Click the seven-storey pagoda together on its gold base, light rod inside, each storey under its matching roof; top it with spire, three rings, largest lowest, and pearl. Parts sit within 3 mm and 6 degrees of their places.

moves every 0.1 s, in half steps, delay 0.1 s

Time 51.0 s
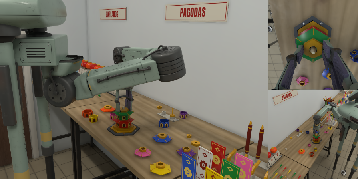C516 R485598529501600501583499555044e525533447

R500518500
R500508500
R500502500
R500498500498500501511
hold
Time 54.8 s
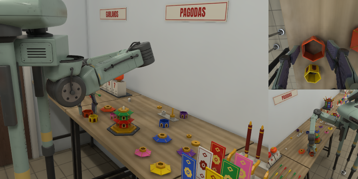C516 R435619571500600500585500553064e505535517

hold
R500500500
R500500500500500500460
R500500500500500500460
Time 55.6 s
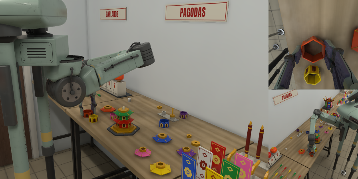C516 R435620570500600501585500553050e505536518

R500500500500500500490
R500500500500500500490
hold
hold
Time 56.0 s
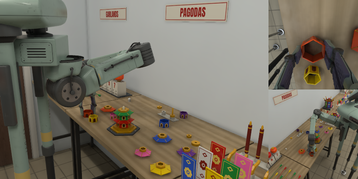C516 R435620570500600501585500553050e505536518

hold
hold
R500488500
R500474500
R504454496
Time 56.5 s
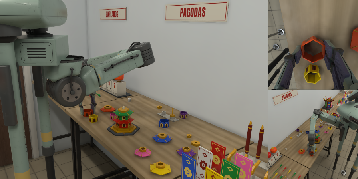C516 R435618570499600501585500553050e506535517

R514440488
R536440469
R557450449497500499500
R569456441497498499500e552502416
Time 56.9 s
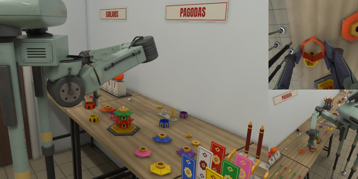C516 R441606566500600501585500553050e508529511

R572458439e554524412
R573460436e546516405
R571460437
R571460437497498499500
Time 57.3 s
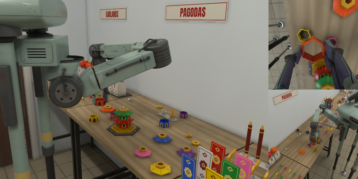C516 R458595551500600501584500554050e521530485

R573460436
R573464436
R571468437
R567480442500498500500
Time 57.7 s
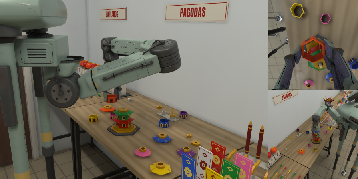C516 R474587537500600500584500554050e525530462

R562492446
R546500461
R527504478497500499500e494494465
R512504492e494486487
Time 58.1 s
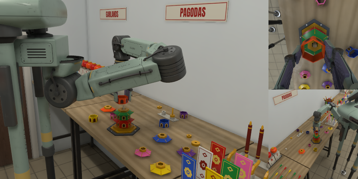C516 R484586529499600501584500555050e525533449

hold
hold
hold
R501510502
R504522503
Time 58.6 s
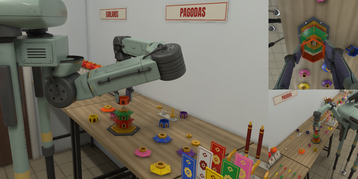C516 R485587528500600500584500555050e524532447

R504528503
R501530502
R500528500
R500524500
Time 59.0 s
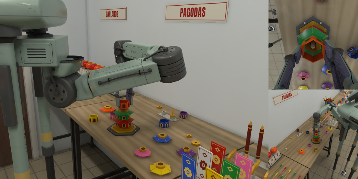C516 R486593529500600500584500555050e525534448

R500522500502500499500
R500522500
R502524499
R503530501
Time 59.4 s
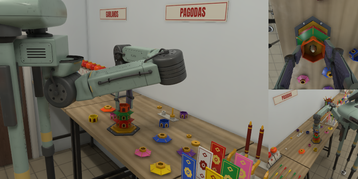C516 R485596529500600501584499555050e525535447

R502530499
R503530501
hold
hold
R503520501
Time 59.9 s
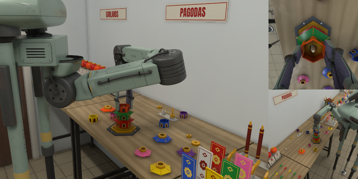C516 R485596529500600500583500555050e525536447

R503510501
R501504502
R501500502499500498511
hold
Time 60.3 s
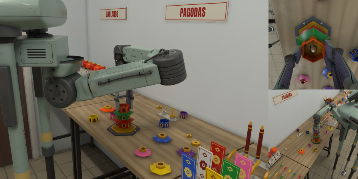C516 R485596529500600500583500555050e525535448

hold
R500498500
hold
hold
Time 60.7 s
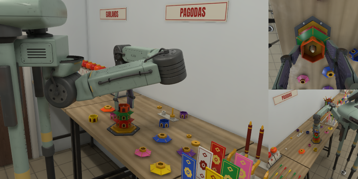C516 R485596529500600500583500555061e525535448

R500498500
R500488500
R501474502500500500493
R496464511
R490462525
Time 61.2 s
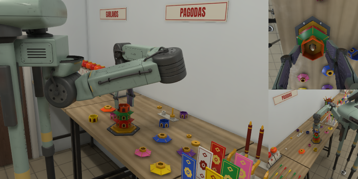C516 R486592529501600500584500555057e525532449

R479476551500498500500
R471490580
R464498594
R461500600500498500500
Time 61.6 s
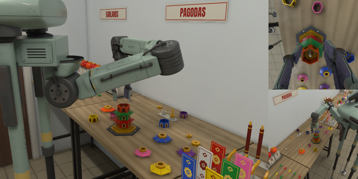C516 R481587540500600500583500556054e525529461

R460504603
R462510602
R464522597500498500500
R464536597
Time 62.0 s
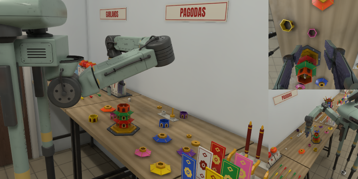C516 R471589564500600499582500557054e518528492

R468550588503498501500
R471560584
R472560574
R473558567502498499500
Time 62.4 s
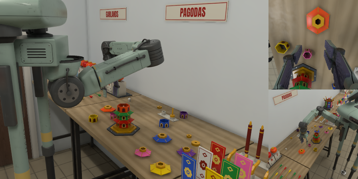C516 R464600583500600499582501558054e511535510

R484542548
R492526529
R497512513
hold
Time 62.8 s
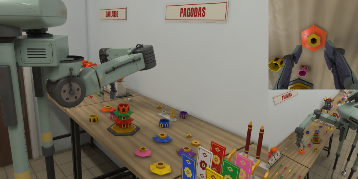C516 R460607592500600499581501558054e507539516

hold
hold
hold
R500512500
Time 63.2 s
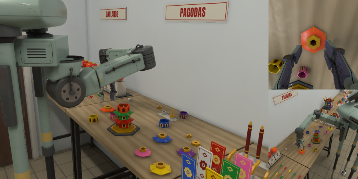C516 R460608593500600499581500558054e507539516

R500524500
R498536501
R499542503503502501500
R501536502
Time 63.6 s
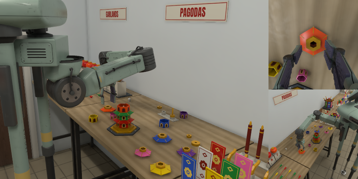C516 R460612593500600499581500558054e507541517

R502522499
hold
hold
R500500500500500500460
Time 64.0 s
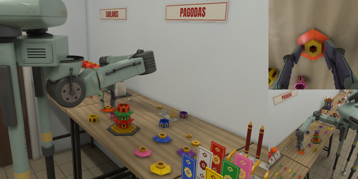C516 R460618593500600500582500558054e508544517

R500500500500500500460
R500500500500500500460
R500500500500500500460
R500500500500500500460
